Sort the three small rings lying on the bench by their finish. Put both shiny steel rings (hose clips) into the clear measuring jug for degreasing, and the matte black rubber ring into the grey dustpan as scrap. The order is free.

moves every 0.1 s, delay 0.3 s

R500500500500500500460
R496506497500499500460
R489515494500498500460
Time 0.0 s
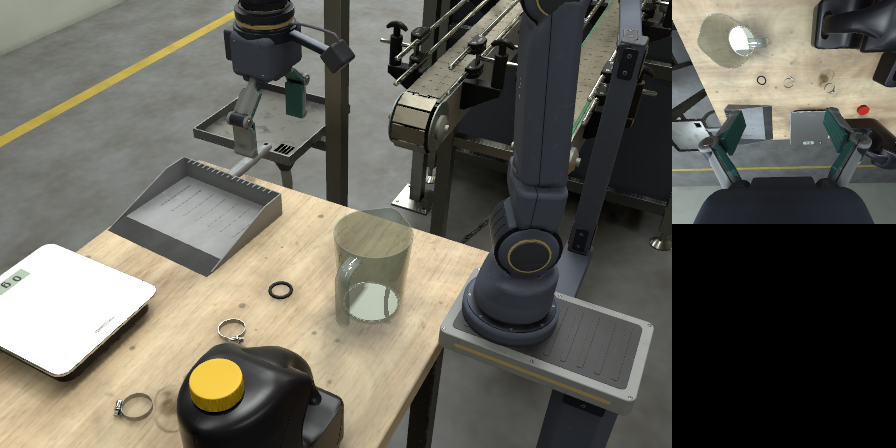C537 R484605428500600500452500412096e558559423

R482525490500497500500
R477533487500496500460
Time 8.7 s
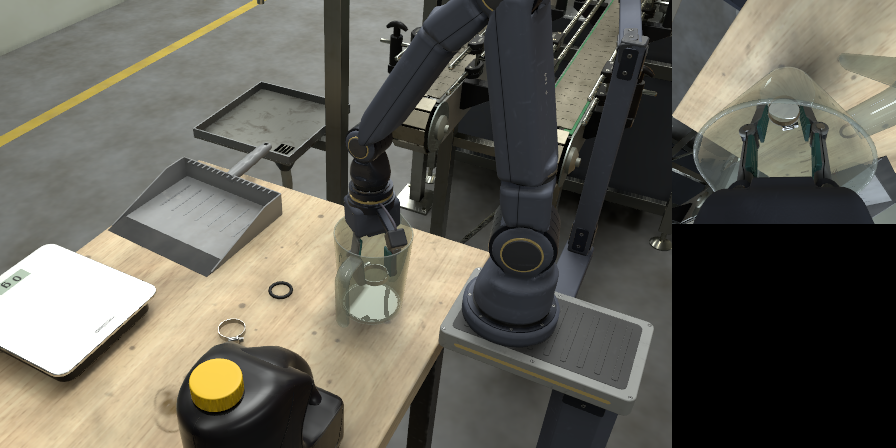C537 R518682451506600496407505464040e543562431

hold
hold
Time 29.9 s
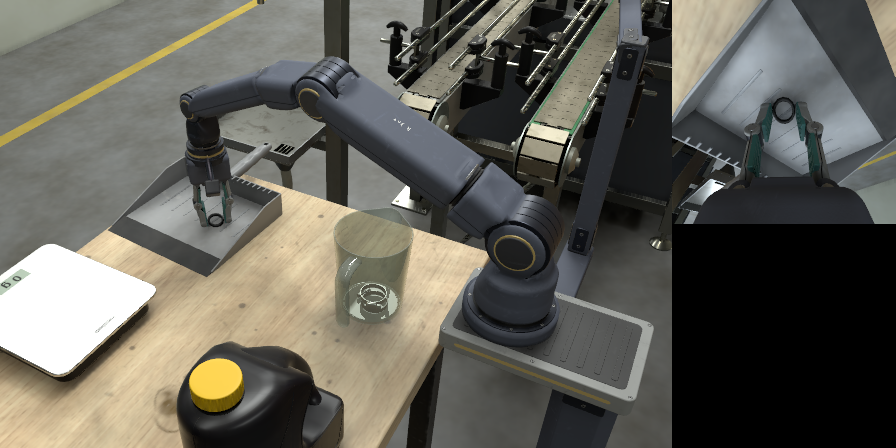C537 R447692505500600500404500472031e501607461

hold
hold
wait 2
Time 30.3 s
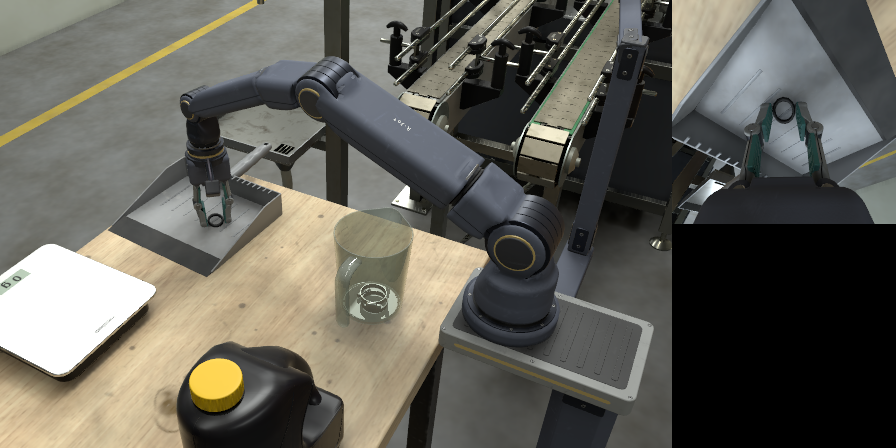C537 R447692505500600500404500472031e500607461

hold
hold
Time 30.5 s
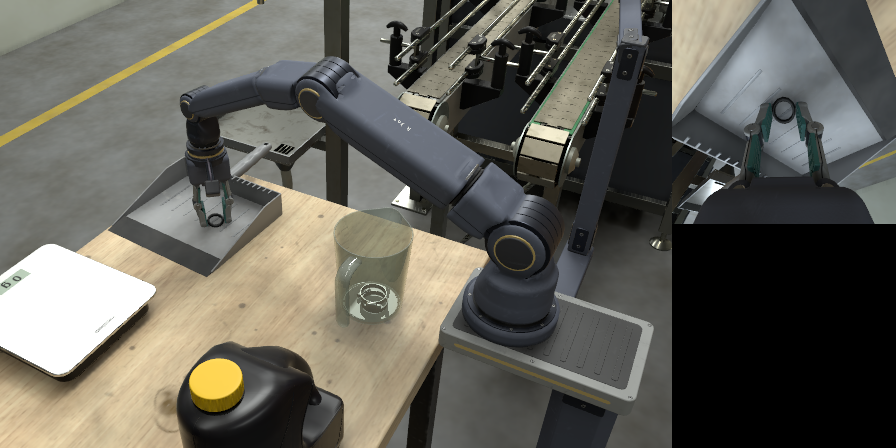C537 R447692505500600500404500472037e500607461

hold
R500497500500500500540
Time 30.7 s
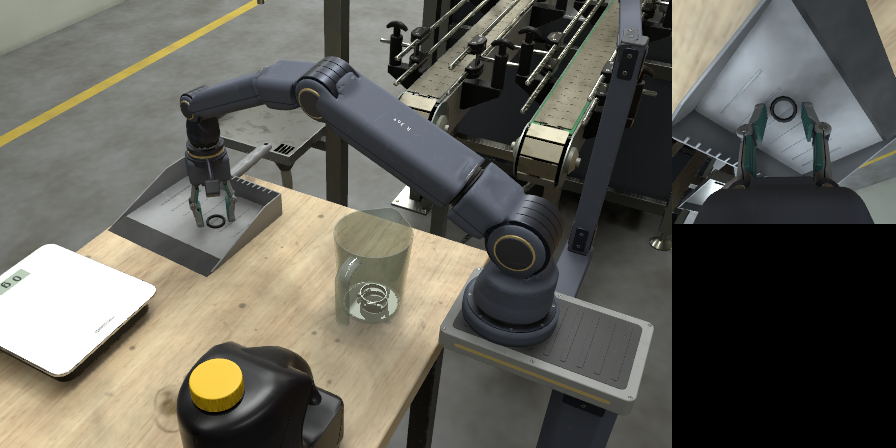C537 R447692505500600500404500472053e500607461

R500486499500500500540
R501474499500500500540
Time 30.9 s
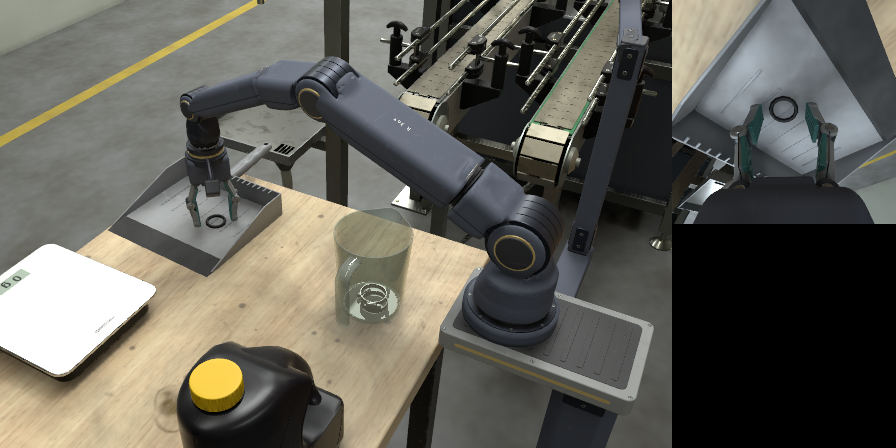C537 R447692505500600500404500472055e500607461

R506463496500500500540
R512456492500500500540
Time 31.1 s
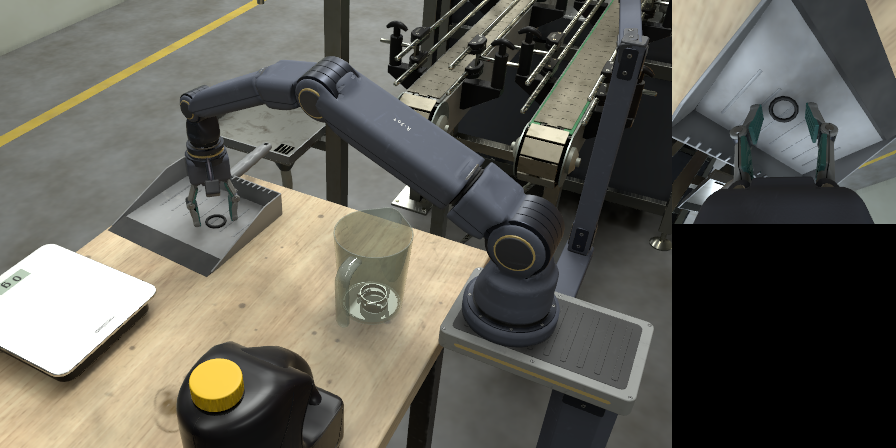C537 R447690505500600500404500472055e501605460

R516458488500500500537
R518463487
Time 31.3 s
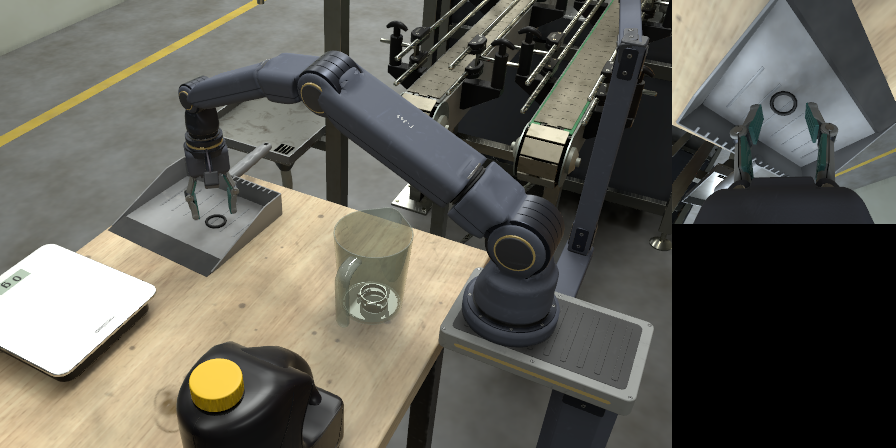C537 R448683504500600500404500472056e503600459

R516471488
R513480491
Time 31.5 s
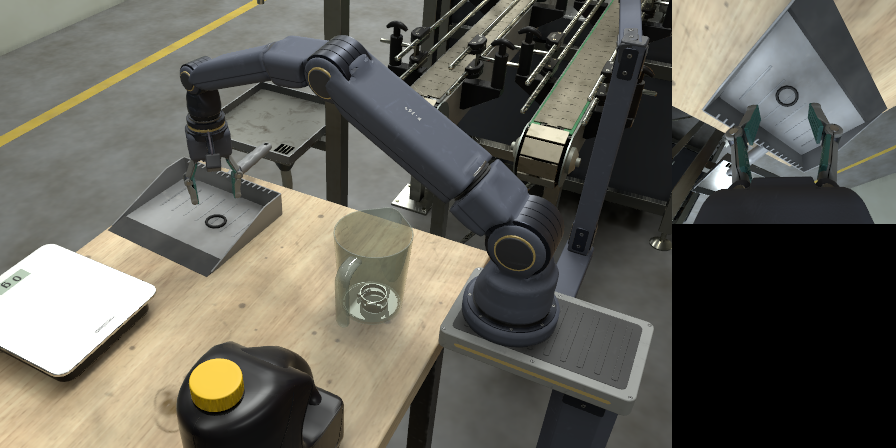C537 R451673502500600500404500473070e507592456

R507490496
R502497499
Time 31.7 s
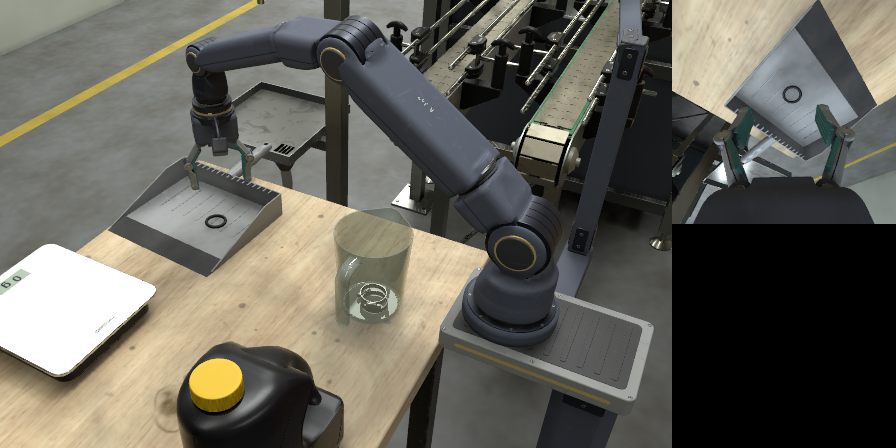C537 R455665499499600501404500473087e511586453

hold
hold
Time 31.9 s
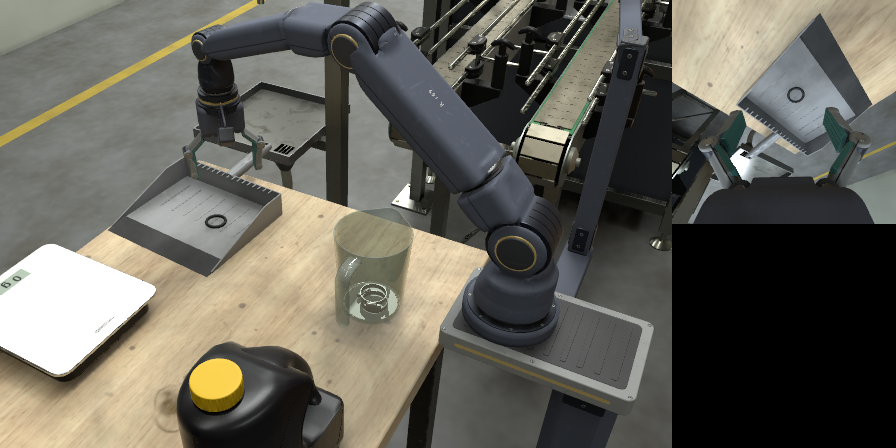C537 R457662498499600501404500473096e513584452

hold
hold
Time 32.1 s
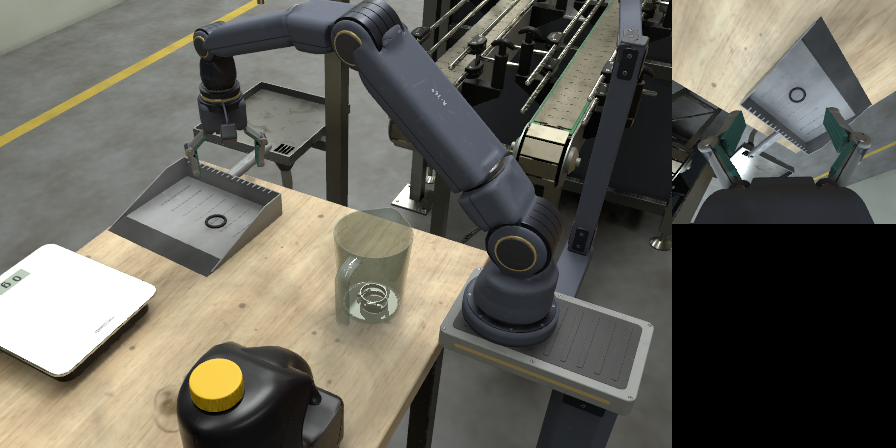C537 R457662498500600500404500472096e513584452

hold
hold
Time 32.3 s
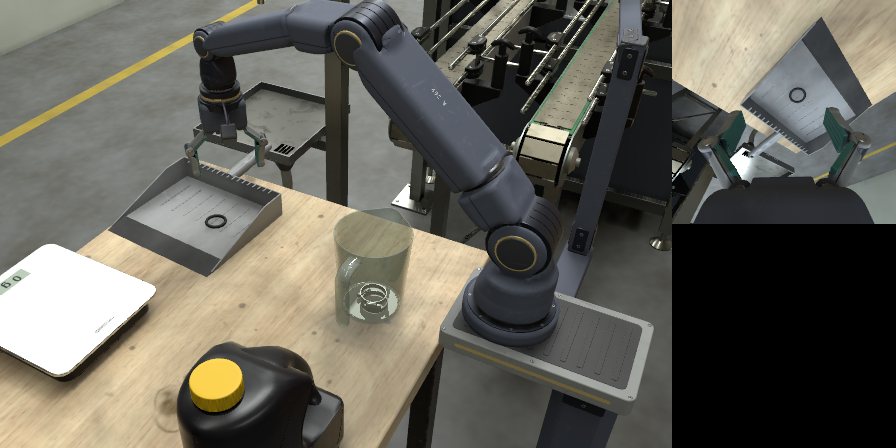C537 R457662498500600500404500472096e513584452

hold
hold
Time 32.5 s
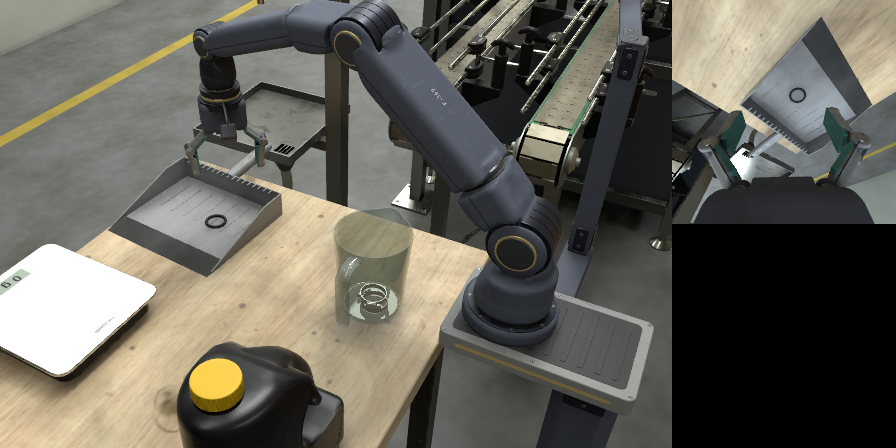C537 R457662498500600500404500472096e513584452

hold
hold
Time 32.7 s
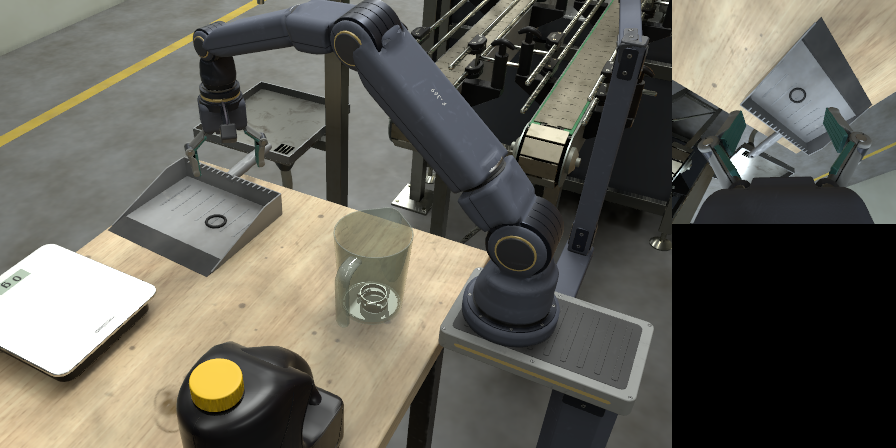C537 R457662498500600500404500472096e513584452

done
